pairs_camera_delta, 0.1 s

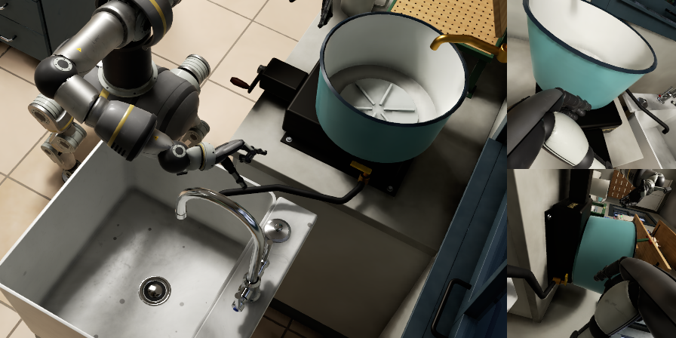R 0 -1 1698, 77 58 26, 48 -80 36, 61, tips 13 -11 103, 13 89 104, 5 37 63, -8 34 56, -18 33 50. L 140 -410 1872, -63 78 3, -78 -62 -10, 81, tips 13 10 103, 18 -89 104, 3 -89 105, -11 -90 102, -24 -88 86. Camera 1896, 9 -54 -84

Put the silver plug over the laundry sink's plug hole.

R: position x=-10 y=+5 z=-2 rotation rx=-2.8 ry=-2.1 rz=-0.1 grip=-1 thumb thumb_x=+0 thumb_y=+0 thumb_z=+0 index index_x=+1 index_y=+0 index_z=+0 middle middle_x=+0 middle_y=-1 middle_z=+1 ring ring_x=+0 ring_y=+0 ring_z=-1 little little_x=+0 little_y=+0 little_z=+0 | L: position x=+0 y=+0 z=+0
